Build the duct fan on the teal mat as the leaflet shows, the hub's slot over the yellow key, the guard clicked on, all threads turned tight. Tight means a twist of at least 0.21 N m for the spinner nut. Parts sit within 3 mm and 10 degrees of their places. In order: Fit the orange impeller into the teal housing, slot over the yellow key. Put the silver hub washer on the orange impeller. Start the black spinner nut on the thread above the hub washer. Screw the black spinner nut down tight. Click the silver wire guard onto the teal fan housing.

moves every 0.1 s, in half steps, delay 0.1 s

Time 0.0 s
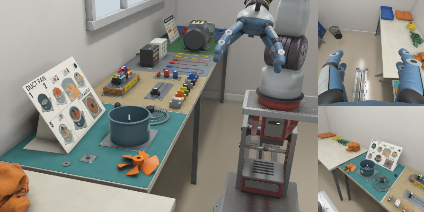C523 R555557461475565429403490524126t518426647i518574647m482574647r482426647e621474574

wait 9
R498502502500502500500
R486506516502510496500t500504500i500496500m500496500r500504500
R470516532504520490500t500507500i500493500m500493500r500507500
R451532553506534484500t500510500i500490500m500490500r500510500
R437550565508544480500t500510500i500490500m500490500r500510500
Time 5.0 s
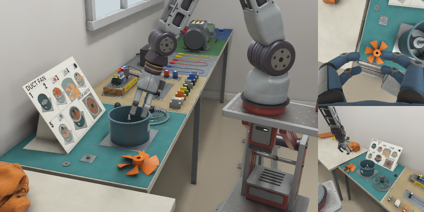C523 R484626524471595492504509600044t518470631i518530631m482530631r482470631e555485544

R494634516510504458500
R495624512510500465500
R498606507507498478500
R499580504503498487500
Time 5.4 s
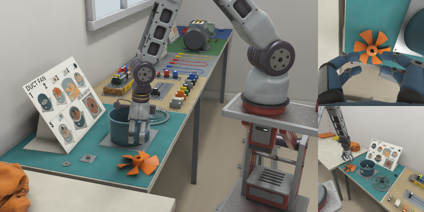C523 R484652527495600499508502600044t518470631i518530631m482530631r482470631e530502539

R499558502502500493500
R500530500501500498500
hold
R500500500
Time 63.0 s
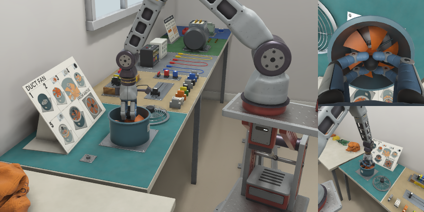C523 R472653580500600500487500401007t519489629i518511629m482511630r482489630e521510571

R500498502498616500500
R500498502498616500500m500487491
R502498501498616500500
R500500502500616500500
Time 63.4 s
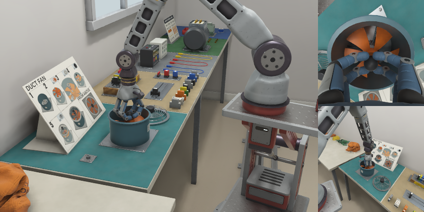C523 R472653580500600500420500440006t519489629i518511629m482511630r482489630e521510571

R500498502500616500500
R500498500500616500500
R502498500498616500500
R500498502498616500500
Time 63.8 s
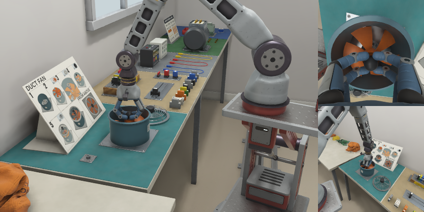C523 R472653580500600500401500516006t519489629i518511629m482511630r482489630e521510571

R500498502500616500500t499502498i500492495m500491494r500509494
R500498502500610500500t499504498i500490494m500489493r500510493
R502498500500572502500t500505497i500489493m500488492r500512492
R502498500500530502500t500507496i500488492m500487491r500513491
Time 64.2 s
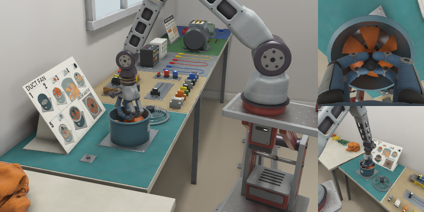C523 R472653580500600500440500580007t518488629i518511629m482511630r482489630e521510571

R500498500500506500500
hold
hold
R500498500500548500500
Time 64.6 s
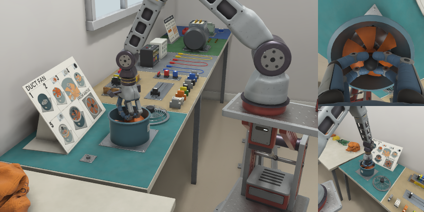C523 R472653580500600500444500583006t519489629i518511629m482511630r482489630e521510571

R500498500500586500500
R500498500500574500500
hold
hold
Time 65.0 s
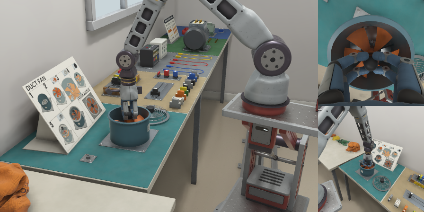C523 R472653580500600500481500598006t519489629i518511629m482511630r482489630e521510571

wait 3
R500496500
hold
hold
R500496500500544500500
R500496500500580500500
R500496500500568502500
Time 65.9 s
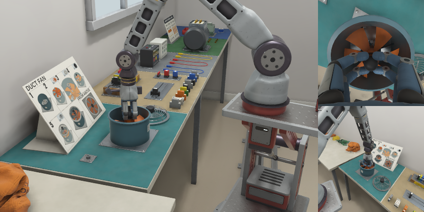C523 R472653580500600500489500599006t519488629i518511629m482511630r482489630e521510571

hold
R500496500500508500500
hold
hold
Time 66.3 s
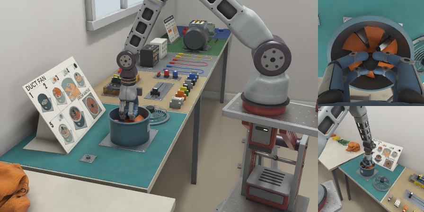C523 R472653580500600500517500598007t519488630i518511630m482511630r482490630e521510571

R500496500500498500500t500504498i500493496m500493496r500507496
R500496500500490500500t500500501i500499500m500499500r500501500
R500494500500484500500t500499500i500501500m500501500r500499500
R500490500500484500500
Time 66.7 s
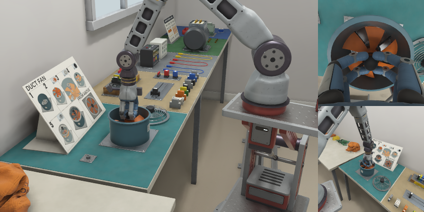C523 R472653580500600500514500599007t519488630i518511630m482511630r482489630e521510571

R500474500t500498499i500501499m500502499r500498499
R500456502500498502500i500501499m500502499
R504436507502504508500t500495500i500505500m500506500r500494500
R511426520501510512500t500492501i500509501m500509501r500490501
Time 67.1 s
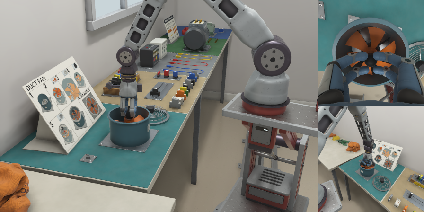C523 R472648580499600500506500600011t519486629i518513629m482512629r482488630e524507570

R525442551503518522500t500489502i500511501m500512501r500488501
R538468585508524531500t500489501i500512500m500512500r500488500
R547490606512528538500t500489501i500512501m500512501r500488500
R548498608512528540500t500489505i500513505m500512505r500488505
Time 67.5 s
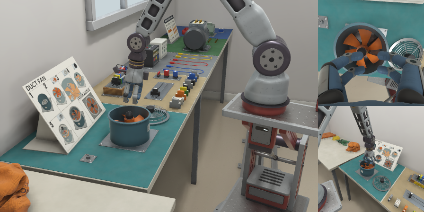C523 R476637589485599504517499598032t519475631i518523630m482523630r482476631e536497573

R542502595513526536500t500488510i500513510m500513510r500488510
R535502580514522530500t500489513i500512513m500512513r500488513
R531502575515520525500t500492510i500509511m500509511r500491511
R535510582517522529500t500496506m500505507
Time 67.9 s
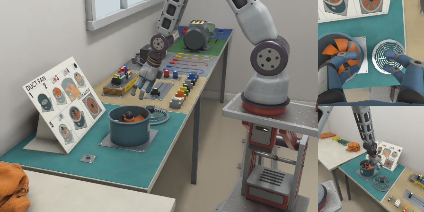C523 R483637608463591517535497594063t519461640i518539640m482539640r482461640e543494581

R539520589518524532500
R537538581517524535500i500500501
R529554565512520532500
R517558535508514525500
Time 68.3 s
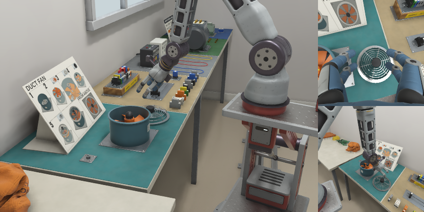C523 R490640626448579533550496586071t519457647i518544646m482544646r482456646e542499593

R506550515504508516500
R500530500502504508500
R500514500
hold
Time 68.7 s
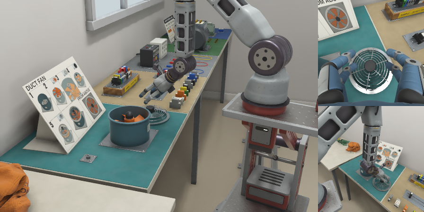C523 R492650631442571540557500582071t519457647i518544646m482544646r482456646e534511602

hold
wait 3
R498502500
hold
hold
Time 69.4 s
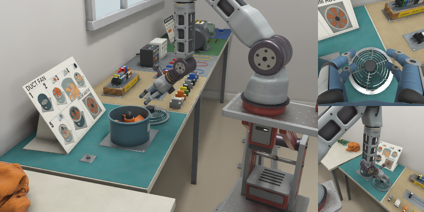C523 R492650631442571540557500582071t519457646i518544646m482544646r482456646e533511602

hold
R498522499
R495542497
R493552498
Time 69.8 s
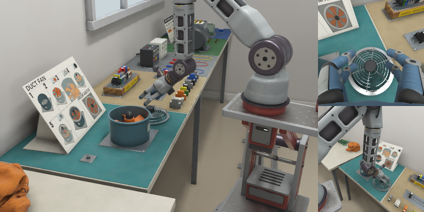C523 R492653630442571540557500582071t519457646i518544646m482544646r482456646e532512603

R496542499
R500528498
hold
R500500500
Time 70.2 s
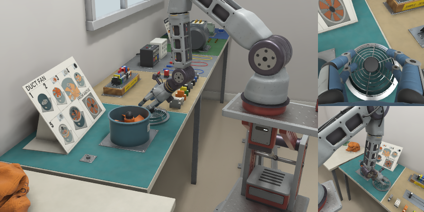C523 R491660630442571540557500582071t519457646i518544646m482544646r482456646e526521606

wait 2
Rm500482500r500517500
Rm500484501r500515501
Rm500480499r500519499
Rm500481497r500518498
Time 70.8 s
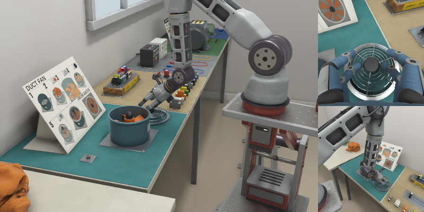C523 R491660630442571540557500582071t519457646i518544646m482531647r482469647e526521606

Rm500481496r500518497
Rm500481495r500518496
Rm500480493r500520494
Rm500480493
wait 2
R500480500
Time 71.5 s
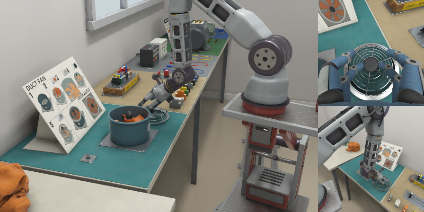C523 R491660630442571540557500582072t519457646i518544646m482525647r482475647e526521606

R500458500
R500434500
R500424500
R500414500
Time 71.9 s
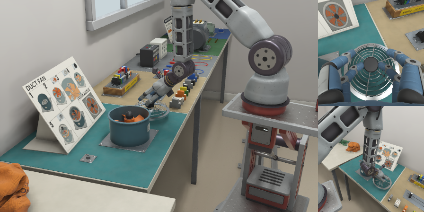C523 R491651630442571540557500582072t519457646i518544646m482525647r482475647e530514603

R500414500500502500500
R499414494
R491416482
R480434452500502500500
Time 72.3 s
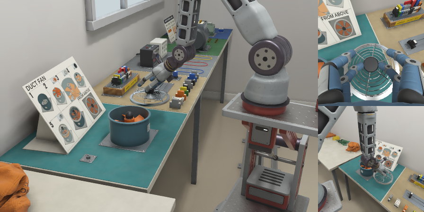C523 R491634629442571541557500582072t519457646i518544646m482525647r482475647e543499594

R468458421
R463482408500502500500
R465492416500502500500
R471500433500502500500
